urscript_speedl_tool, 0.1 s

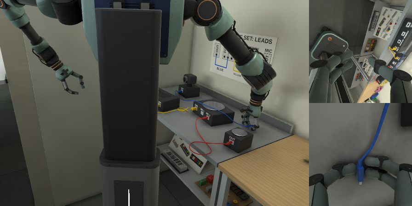R 541 609 1127, -2 100 5, -20 -6 98, 13, tips 0 -15 129, 12 15 131, -12 16 131. L -398 430 1188, 57 81 11, 64 -52 56, 30, tips 0 24 146, 12 -23 147, -12 -23 147. Base. Camera 608, 1 39 92, 100 -3 0

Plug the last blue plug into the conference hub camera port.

speedl(in_tool([0.000, 0.000, 0.000, 0.00, 0.00, 0.00]), a=5) # right
rq_move(246) # right
set_thumb([0.000, 0.000, 0.000]) # right
set_index([0.000, -0.009, 0.000]) # right
set_middle([0.000, 0.000, 0.000]) # right
speedl(in_tool([0.000, 0.000, 0.000, 0.00, 0.00, 0.00]), a=5) # left
rq_move(194) # left
set_thumb([0.000, 0.000, 0.000]) # left
set_index([0.000, 0.000, 0.000]) # left
set_middle([0.000, 0.000, 0.000]) # left
set_base([0.000, 0.000, 0.00])
